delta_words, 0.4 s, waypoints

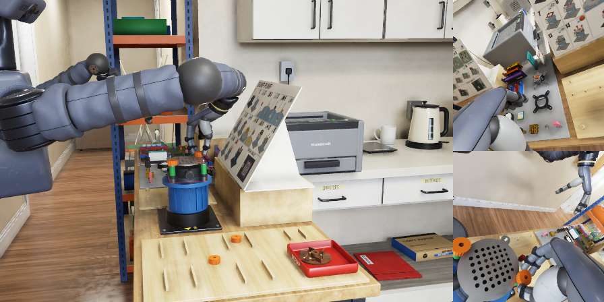R -79 253 1239, -2 100 2, -77 -3 64, 18, tips 14 30 124, 24 64 125, 6 63 125, -10 40 59, -21 40 54. L -320 206 1515, 0 100 0, -85 0 -53, 96, tips 15 12 123, 21 -106 124, 4 -106 125, -13 -107 122, -28 -104 102. Base. Camera 446, 0 20 98, 100 1 0

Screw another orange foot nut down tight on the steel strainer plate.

R left 2 tipaway 1 cw 42 close 15t502512497i499494499m500496499r500501497l500501499 L left 1 B500500500
